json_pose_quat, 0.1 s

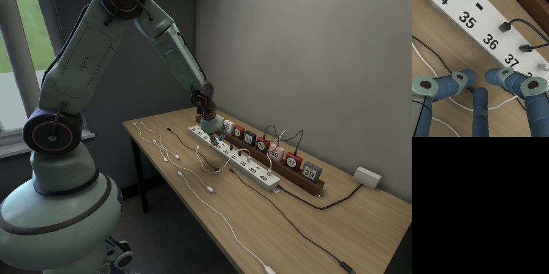R 527 -40 130, 41 11 -90, 22 -98 -2, 14, tips 0 -15 147, 13 8 147, -13 8 146. Base. Camera 29 -621 556, 53 70 -48, 81 -59 3
{"arm": {"position": [0.527, -0.040, 0.130], "rotation": [0.032, -0.970, -0.107, -0.216], "gripper": 0.014, "thumb": [0.000, -0.015, 0.147], "index": [0.013, 0.008, 0.147], "middle": [-0.013, 0.008, 0.146]}, "base": [0.000, 0.000, 0.000]}

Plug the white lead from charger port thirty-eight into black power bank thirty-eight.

{"arm": {"position": [0.524, -0.026, 0.129], "rotation": [0.085, -0.972, -0.042, -0.215], "gripper": 0.015, "thumb": [0.000, -0.014, 0.146]}}
